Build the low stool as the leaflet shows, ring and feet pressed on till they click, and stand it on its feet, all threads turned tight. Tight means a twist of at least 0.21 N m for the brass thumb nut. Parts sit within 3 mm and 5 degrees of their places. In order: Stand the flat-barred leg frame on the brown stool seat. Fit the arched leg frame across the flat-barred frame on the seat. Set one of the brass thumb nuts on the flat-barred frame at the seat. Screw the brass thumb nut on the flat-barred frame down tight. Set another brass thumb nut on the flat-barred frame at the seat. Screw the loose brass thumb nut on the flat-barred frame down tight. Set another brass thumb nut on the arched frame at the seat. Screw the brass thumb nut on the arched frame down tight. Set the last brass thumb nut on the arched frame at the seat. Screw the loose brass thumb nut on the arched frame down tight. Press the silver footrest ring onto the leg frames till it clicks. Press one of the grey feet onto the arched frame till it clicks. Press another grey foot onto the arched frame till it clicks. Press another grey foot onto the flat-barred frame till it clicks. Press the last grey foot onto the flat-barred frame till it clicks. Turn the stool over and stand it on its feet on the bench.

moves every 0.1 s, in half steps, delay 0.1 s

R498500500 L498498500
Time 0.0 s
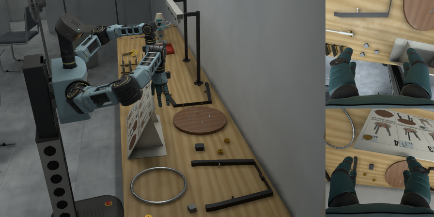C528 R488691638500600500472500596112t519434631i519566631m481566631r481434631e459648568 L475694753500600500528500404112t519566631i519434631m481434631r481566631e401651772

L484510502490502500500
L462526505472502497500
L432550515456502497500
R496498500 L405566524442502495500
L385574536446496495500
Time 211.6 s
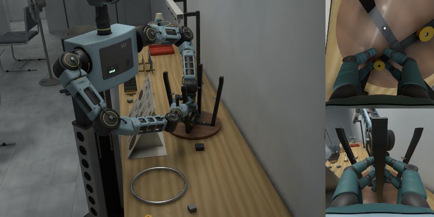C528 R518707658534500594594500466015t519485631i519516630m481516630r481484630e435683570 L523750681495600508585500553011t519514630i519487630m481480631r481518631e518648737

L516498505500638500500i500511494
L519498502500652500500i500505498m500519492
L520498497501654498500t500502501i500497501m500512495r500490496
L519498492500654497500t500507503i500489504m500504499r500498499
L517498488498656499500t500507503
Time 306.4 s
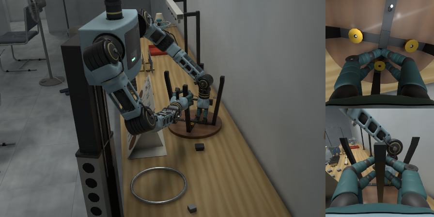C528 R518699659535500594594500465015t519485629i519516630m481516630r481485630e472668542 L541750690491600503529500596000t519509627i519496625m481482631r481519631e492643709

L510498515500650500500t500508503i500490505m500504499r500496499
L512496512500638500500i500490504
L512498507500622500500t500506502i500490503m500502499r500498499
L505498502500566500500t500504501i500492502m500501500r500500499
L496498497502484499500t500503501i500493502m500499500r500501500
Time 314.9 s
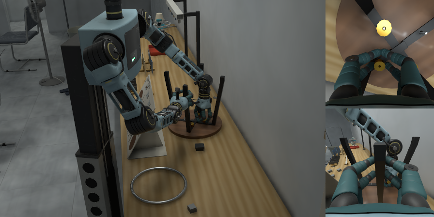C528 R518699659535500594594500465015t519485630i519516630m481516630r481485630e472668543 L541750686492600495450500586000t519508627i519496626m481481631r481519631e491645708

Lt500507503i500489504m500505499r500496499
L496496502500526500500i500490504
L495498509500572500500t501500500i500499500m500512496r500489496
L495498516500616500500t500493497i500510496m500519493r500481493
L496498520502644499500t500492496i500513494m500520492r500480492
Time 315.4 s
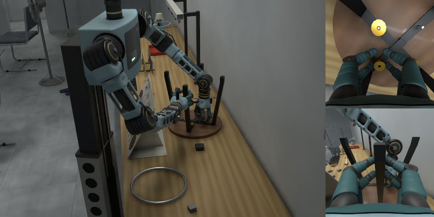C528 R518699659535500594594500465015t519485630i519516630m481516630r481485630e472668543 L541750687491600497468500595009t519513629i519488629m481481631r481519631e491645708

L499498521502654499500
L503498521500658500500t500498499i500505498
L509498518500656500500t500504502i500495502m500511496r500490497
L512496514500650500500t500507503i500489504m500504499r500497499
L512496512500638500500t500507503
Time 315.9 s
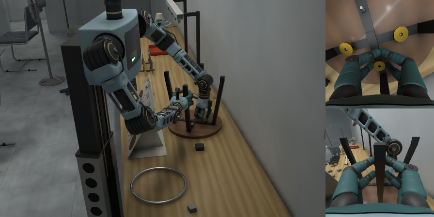C528 R518699659535500594594500465015t519485630i519516630m481516630r481485630e472668543 L541750691492600505558500581000t519509627i519495626m481481631r481518631e493643709

L512496507500620500500t500506502i500491503m500502499r500498499
L505498502500566500500t500505501i500493502m500501500r500500499
L496498495500484500500t500504501i500494502m500499500r500501500
L487498491502410499500m500501500
L480498487502366499500m500501500
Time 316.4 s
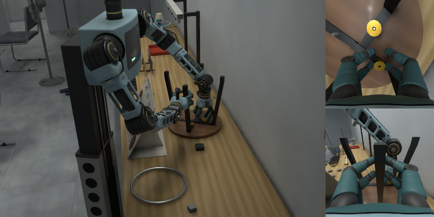C528 R518699659535500594594500465015t519485630i519516630m481516630r481485630e472668543 L543750693496600508594501535021t519519631i519482631m481479631r481520631e494642709

L481498485502348499500
L484498481500346500500r500499500
L488498479500346500500m500502499
L493498477500344500500
L497498477500342500500t500495500i500505500r500495500
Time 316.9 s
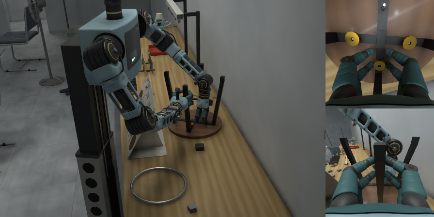C528 R518699659535500594594500465015t519485630i519516630m481516630r481485630e472668543 L540750690491600502519500598023t519520631i519480631m481479631r481520631e492644709

L504498476500342500500t500498500i500504499m500505499r500496499e492508497
L503498483500394500500t500494498i500510497m500511497r500490497
L498498496500486500500t500492496i500515494m500518494r500484494
L494498510500574500500t500490496i500516493m500520492r500481492
L493498517500628500500t500493497r500481492
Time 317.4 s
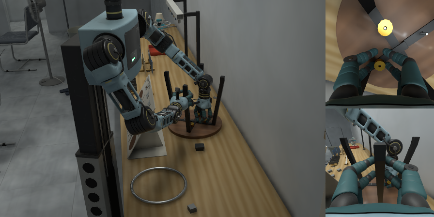C528 R518699659535500594594500465015t519485630i519516630m481516630r481485630e472668543 L541750687492600495452500588003t519512629i519492628m481482631r481519631e490645708

L494498521500650500500i500506497m500519492
L499496521500654500500t500501500i500500499m500515494r500485494
L503496521500654500500t500507503i500491504m500505499r500496499
L507498519500656500500t500507503i500490504m500504499r500497499
L512498516500656500500t500506502i500491504m500504499
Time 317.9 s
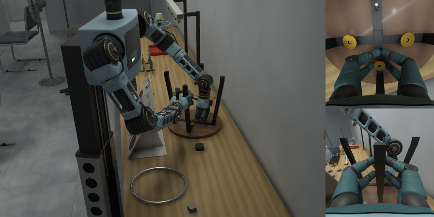C528 R518699659535500594594500465015t519485630i519516630m481516630r481485630e472668543 L541750691492600504549500587003t519512629i519493627m481481631r481519631e493643709

L515498513500658500500t500504501i500493502m500503499r500498499
L510496506502606499500t500504501i500493502m500500499r500499500
L500498500502514499500i500494501m500499500r500501500
L489498492502426499500
L482498486500372500500t500501500m500501500
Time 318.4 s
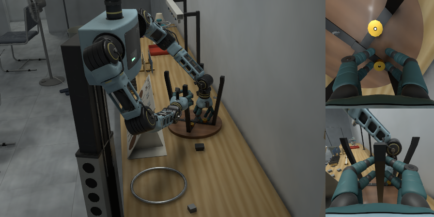C528 R518699659535500594594500465015t519485630i519516630m481516630r481485630e472668543 L543750693496600509593500537021t519519631i519482631m481479631r481520631e494642709

L480498483499352498500
L484498481500346500500
L488498479500350500500m500502500r500499500
L494498478500356500500
L497498479500366500500t500495500i500505500r500495500
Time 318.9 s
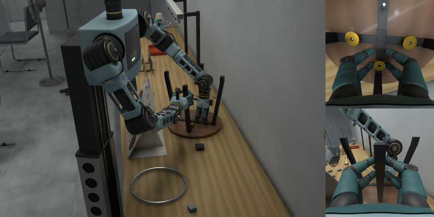C528 R518699659535500594594500465015t519485630i519516630m481516630r481485630e472668543 L540750690491600502520500598023t519520631i519481631m481479631r481520631e492644708

L500498482500376500500t500497500i500502500r500499500
L502498486500402500500t500497499i500505499m500508498r500493498e497502499
L500498491500440500500t500495497i500510496m500514495r500487495
L499496494500472500500t500490496i500517493m500520492r500481492
Lt500491496i500515493m500520491r500481492
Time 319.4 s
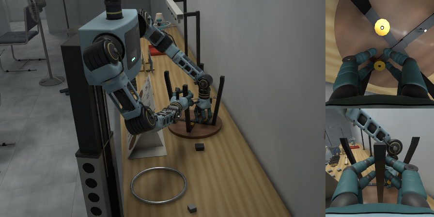C528 R518699659535500594594500465015t519485630i519516630m481516630r481485630e472668543 L541750687492600495452500588010t519514629i519488629m481481631r481519631e491645708

Lt500495498i500509496m500520492
L497496499i500504498m500519492
L497496499500508500500t500504502i500495502m500510497r500490497
L495496504500548500500t500508503i500489504m500504499r500497499
L492496511499594498500
L493498517499632498500t500500499i500499500m500511496r500489496
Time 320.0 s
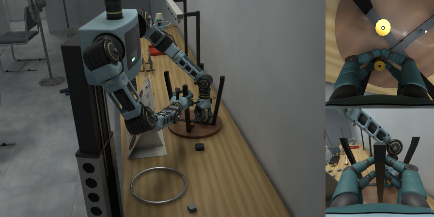C528 R518699659535500594594500465015t519485630i519516630m481516630r481485630e472668542 L541750687491600496456500590003t519512629i519493627m481481631r481519631e491645708

L496498520499650498500t500492497i500510496m500519493r500482493
L502498521502656499500i500513495m500520492r500481493
L505496520502656499500r500481493
L511496517502652499500i500504498
L513496514500644500500t500501500i500499500m500515494r500486495
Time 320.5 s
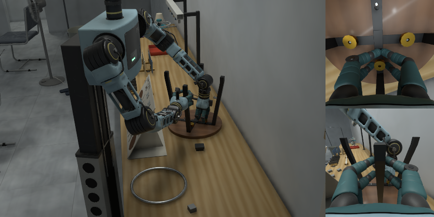C528 R518699659535500594594500465015t519485630i519516630m481516630r481485630e472668542 L541750691492600504549500587000t519509628i519496626m481482631r481518631e493643709

L513496509500630500500t500503501i500496501m500511496r500489496
L512496505500602500500t500507503i500490504m500504499r500496499
L500496500502526499500t500509503i500486505m500499500r500501500
L488496495502444499500t500508502
L481498489500382500500t500505501i500492502r500501500
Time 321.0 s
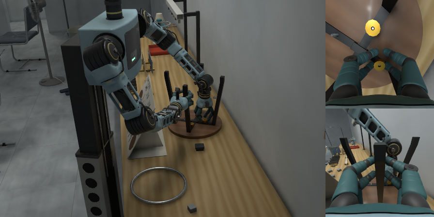C528 R518699659535500594594500465015t519485630i519516630m481516630r481485630e472668542 L544750693497600509596501526011t519515630i519488629m481480631r481519631e494642709

L480498486500354500500
L482498482500348500500
L486498480500346500500r500499500
L491498478500346500500
L495498476500344500500t500495500i500505500m500506500r500495500
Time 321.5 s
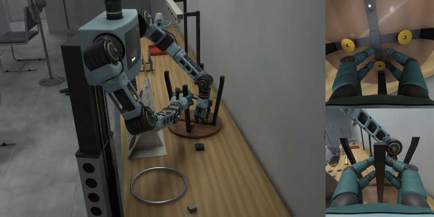C528 R518699659535500594594500465015t519485630i519516630m481516630r481485630e472668542 L541750690491600503539500592023t519520631i519480631m481479631r481521631e492643709

L501498475500342500500m500501500r500499500
L503498479500358500500t500499500i500501500m500502500
L502498490500438500500t500499499i500504498m500506498r500493498
L495498504500532500500t500495497i500510496m500514495r500486495
L494498514500606500500t500490496i500517493m500520492r500479492
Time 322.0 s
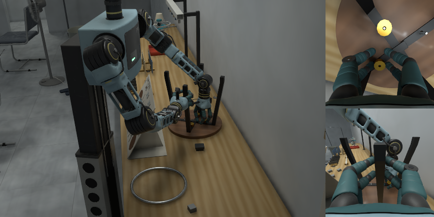C528 R518699659535500594594500465015t519485630i519516630m481516630r481485630e472668543 L541750686492600495450500586017t519517631i519484631m481480632r481520632e490646708

L494498519500642500500t500491496m500520492r500480492
L497496521500652500500t500495498i500509496
L502496521500654500500t500501500i500500499m500515494r500485494
L507496519500656500500t500507502i500490503m500505498r500495498
L511498517500656500500t500507503i500489504m500504499r500496499
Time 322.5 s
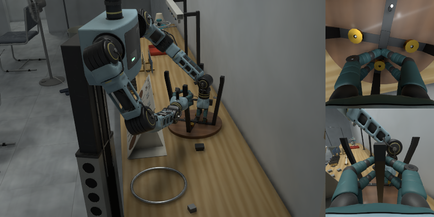C528 R518699659535500594594500465015t519485630i519516630m481516630r481485630e472668542 L541750690491600502529501596000t519509627i519496626m481481631r481518631e492644708

L513498514500658500500t500506503i500490504m500503499r500497499
L515498508499642498500t500505502i500492503m500501500r500499500
L505496502502562499500t500504501i500493502m500500499r500501500e510492502
L494496496502468499500m500499500
L484498490502394499500m500501500
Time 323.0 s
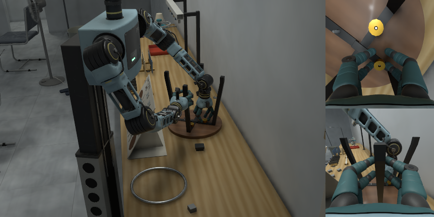C528 R518699659535500594594500465015t519485630i519516630m481516630r481485630e472668542 L544750693497600508595501531018t519518631i519484631m481480631r481520631e494642709

L480498486500358500500m500501500
L482498482500348500500
L486498480500348500500
L490498480500352500500m500502499
L494498478500360500500t500495500i500505500m500506500r500495500
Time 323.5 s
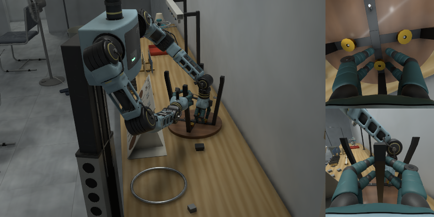C528 R518699659535500594594500465015t519485630i519516630m481516630r481485630e472668542 L541750690491600503539500592023t519519631i519481631m481479631r481521631e492643709

L499498480500372500500m500501500r500495500
L502498481500386500500t500499499i500502499m500503499r500497499
L503498487500420500500t500498498i500506497m500509497r500491497
Lt500494497i500512495m500517494r500484494
L498498496t500490496i500516493m500521492r500480492
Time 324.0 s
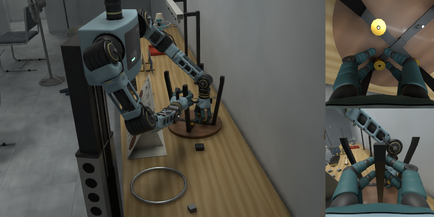C528 R518699659535500594594500465015t519485630i519516630m481516630r481485630e472668542 L541750687492600496457500590015t519516630i519485630m481480631r481520631e490645708

Lr500480492
Lt500496498i500507497
Lt500501500i500501500m500516494r500484494
L494498501500526500500t500507503i500491504m500505498r500495498
L490498507500572500500t500507503i500490504m500504499r500496499
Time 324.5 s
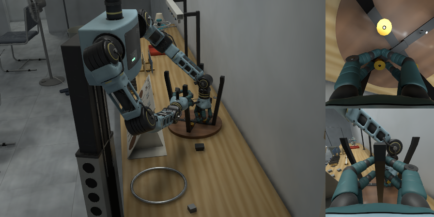C528 R518699659535500594594500465015t519485630i519516630m481516630r481485630e472668542 L541750687492600495450500587000t519509627i519496626m481481631r481519631e490645708

L491500513500616500500t500504501i500494502m500508497r500492497
L494500519500644500500t500496498i500505497m500515494r500485494
L499498521500654500500t500491496i500512494m500520492r500480492
L503498521500658500500t500492497i500511495
Rt500508497i500483493 L509496518500656500500t500496499i500506497
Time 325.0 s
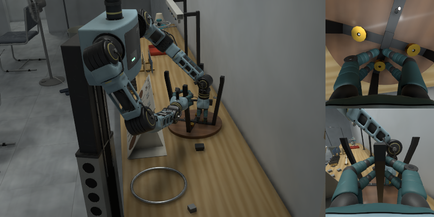C528 R518699659535500594594500465015t519485630i519516630m481516630r481485630e472668542 L540750690491600501519500598001t519511628i519494627m481482630r481519630e492644709

L512498514500650500500t500500501i500500501m500514495r500485495
L513498509502636499500t500501501i500498501m500513496r500487496
L513496505502620499500t500505502i500493503m500507498r500492498
L507496501500566500500t500509503i500487504m500501500r500499500
L496498495500484500500t500509502i500486504m500499500r500501500
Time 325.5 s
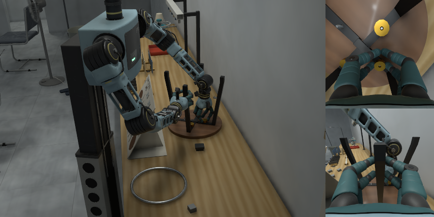C528 R518699659535500594594500465015t519485630i519516630m481516630r481485630e472668542 L543750693496600509593500538000t519511628i519494627m481482631r481519631e494642709

L487498491500410500500m500499500
L480498487500366500500t500503501m500499500
L480498486500350500500e494506496
L482498482500346500500
L488498479502346499500m500501500r500498500
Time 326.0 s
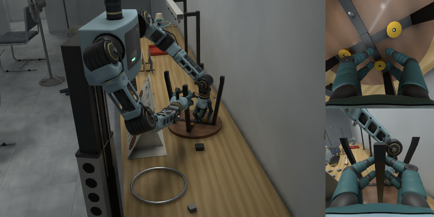C528 R518699659535500594594500465015t519485630i519516630m481516630r481485630e472668542 L541750691493600506566500575023t519520631i519481631m481479631r481521631e493643709

L493498477500344500500
L499498476500344500500t500495500i500504501m500505500r500499500
L502498477500342500500m500501500r500499500
L503498483500394500500i500505500
L498498496500486500500t500498498i500503498m500505498r500494498
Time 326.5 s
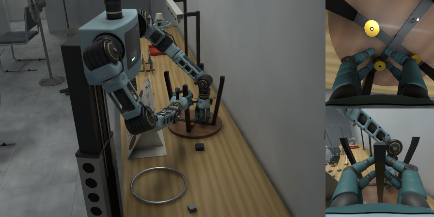C528 R518699659535500594594500465015t519485630i519516630m481516630r481485630e472668543 L540750687491600497476500597020t519518631i519482631m481480631r481521631e491645708

L494498510500574500500t500494497i500509496m500513496r500487496
L493498517500628500500t500490495i500515493m500520492r500480492
L494498521500648500500t500491496i500514493m500520492r500480492
L499496521500654500500i500510495
L503496521500654500500t500500501i500501499m500515494r500485494
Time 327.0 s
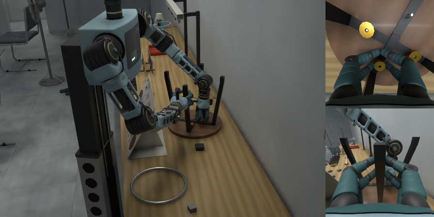C528 R518699659535500594594500465015t519485630i519516630m481516630r481485630e472668543 L540751689491600499498500600000t519508627i519495626m481482631r481519631e491644708

L509496518500656500500t500506503i500491504m500505499r500495499
L512496516500656500500t500507503
L517496512502658499500t500508502i500490503m500502499r500497499
L510498506502606499500t500507502i500491503m500500499r500499500
L499498498502514499500t500506501i500493502m500499500r500501500
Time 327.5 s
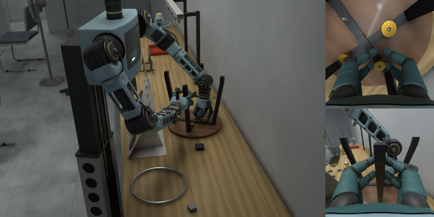C528 R518699659535500594594500465015t519485630i519516630m481516630r481485630e472668543 L542750693495600508587501550011t519514630i519487629m481481631r481520631e494642709

L488498493500426500500r500501500
L482498486500372500500r500499500
L481498485500352500500r500499500
L484498481500348500500
L488498479500350500500
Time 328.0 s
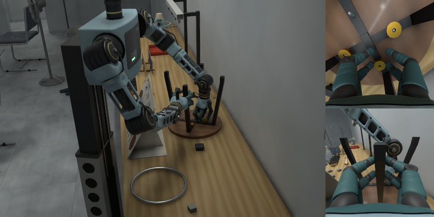C528 R518699659535500594594500465015t519485630i519516630m481516630r481485630e472668543 L541750692493600506566500575023t519520631i519481631m481479631r481521631e493643708

L493498477500356500500e495506498
L497498479500366500500t500495500i500504500m500506500r500497500
L500498482500376500500t500497500i500505499m500505499r500495499
L502498486500402500500t500494497i500510496m500511496r500488496
L500498491500438500500t500491496i500515493m500517493r500482493
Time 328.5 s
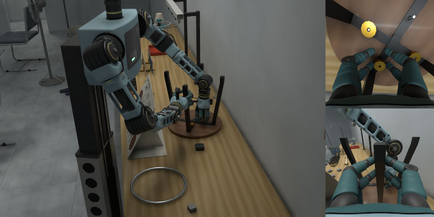C528 R518699659535500594594500465015t519485630i519516630m481516630r481485630e472668543 L540750687491600497475500597018t519517631i519483631m481480632r481520632e491645708

Lt500490496i500516493m500520492r500480492
Li500511495
Lt500497499i500505498m500519492
Lt500504501i500495502m500510496r500490496
L497496499500508500500t500508503i500490505m500504499r500496499
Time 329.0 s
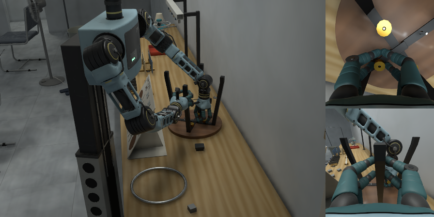C528 R518699659535500594594500465015t519485630i519516630m481516630r481485630e472668543 L541750686492600495450500587000t519509628i519496626m481481631r481518631e491645708

L496496506502550499500i500490504
L495496512502596499500t499500500i500499500m500511496r500489496
L495498518502634499500t500492497i500510495m500519493r500482493
L499498521500650500500t500491496i500513494m500520492r500480492
L503496521500656500500r500481492
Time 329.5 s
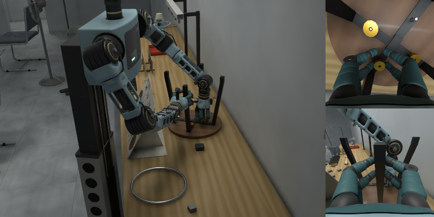C528 R518699659535500594594500465015t519485630i519516630m481516630r481485630e472668543 L540750688491600499488500599005t518513629i519491628m481481631r481518631e492644708

L507496519500656500500t500498499i500504498
L512496516500652500500t500504501i500495502m500510496r500490496
L513496514500644500500t500507503i500490504m500505499r500495499
L513496509500628500500t500507503i500489504m500504499r500497499
L511496504500600500500t500506503i500489504m500502500r500499500
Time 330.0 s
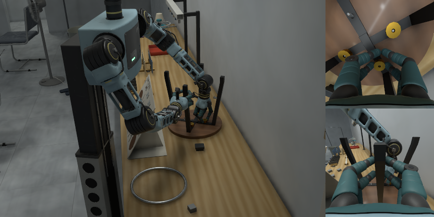C528 R518699659535500594594500465015t519485630i519516630m481516630r481485630e472668543 L542750692494600507580500560003t519512628i519493627m481481631r481518631e494642709

L502498499500526500500t500505502i500491503m500500499r500501500
L490498494500446500500t500504501
L481498489500384500500t500502500
L480498486502354499500i500498500
L482498482502346499500
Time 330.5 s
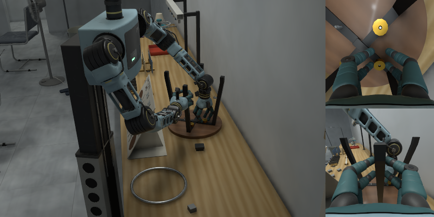C528 R518699659535500594594500465015t519485630i519516630m481516630r481485630e472668543 L543750693496600508590501543022t519519631i519481631m481479631r481520631e494642709

L486498480500346500500m500502500
L491498478500346500500
L495498476500344500500t500495500i500505500m500504500r500494500
L499498476500342500500t500497499i500504499m500503499r500495499
L503498479500358500500t500494498i500510497m500510497r500489496
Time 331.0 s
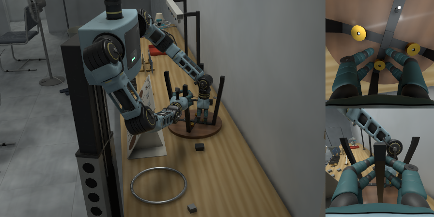C528 R518699659535500594594500465015t519485630i519516630m481516630r481485630e472668543 L541750689491600500498500600022t519519631i519481631m481479631r481521632e491645708

L502498490500438500500t500491496i500515494m500516494r500483493
L496498502500532500500t500490496i500516493m500519493r500480492
L493496512500606500500t500493497i500511495m500518493r500481492
L494496519500642500500t500497499
L497496521500652500500t500504501i500495502m500509497r500490496
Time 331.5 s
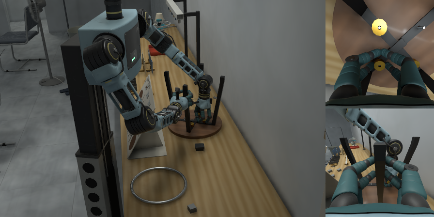C528 R518699659535500594594500465015t519485630i519516630m481516630r481485630e472668543 L541750687491600497468500595000t519508627i519496626m481482630r481518631e490645708

L502496521500654500500t500508503i500490504m500502499r500496499
L507496519500656500500i500490504
L511498517500656500500t500503501i500495502m500506498r500493498
L513498514500658500500t500501500i500497501m500505499r500495498
L513498509500642500500t500502501i500496501m500502500r500498499
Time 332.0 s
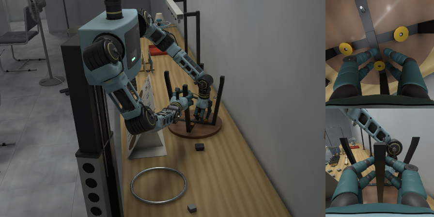C528 R518699659535500594594500465015t519485630i519516630m481516630r481485630e472668543 L541750691492600505558500581012t519515630i519488629m481480631r481519631e493643708

L505496502502562499500t500504501i500493501m500500501r500501500
L494496496502468499500t500504501i500494501r500501500e503498501
L484498490502394499500i500496501m500501500
L480498487500358500500
L482498482500348500500
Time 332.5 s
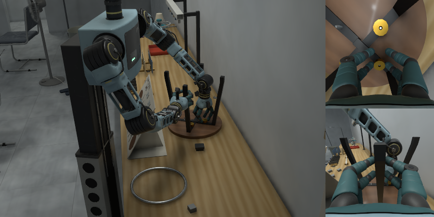C528 R518699659535500594594500465015t519485630i519516630m481516630r481485630e472668542 L543750693495600508586500551022t519519631i519481631m481479632r481520631e494642709

L486498480500348500500
L491498478500354500500m500502499r500499500
L496498478500360500500t500496500i500505500m500507499r500495500
L499498480500372500500m500501500
L501498484500386500500t500499500i500501500m500502500r500498500
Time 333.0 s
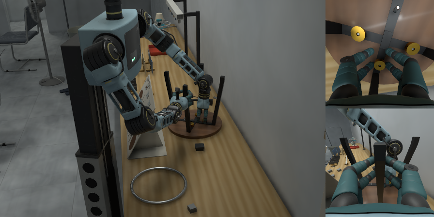C528 R518699659535500594594500465015t519485630i519516630m481516630r481485630e472668542 L540750689491600500501500600022t519519631i519481631m481479631r481521631e492644708

L501498488500420500500t500498499i500504498m500507498r500492497
Lt500494498i500510496m500514495r500486495
L498498496t500490496i500517493m500520492r500480492
Li500514494r500481492
Li500508496m500519492
